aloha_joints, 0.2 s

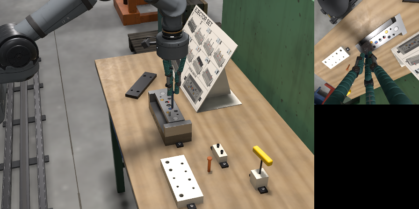R joints 2 -14 55 71 -17 63 -12, 671 93 197, 0 0 -100, -13 99 0, 13. Torso joints 939. Base. Camera 336 -1077 966, 19 80 -56, 97 -25 -2
[0.026, -0.237, 0.961, 1.241, -0.295, 1.098, -0.216, 0.10, 0.939, 0.000, 0.000, 0.000]

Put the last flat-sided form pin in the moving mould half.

[-0.060, -0.207, 0.996, 1.163, -0.315, 1.148, 0.072, 0.07, 0.939, 0.000, 0.000, 0.000]
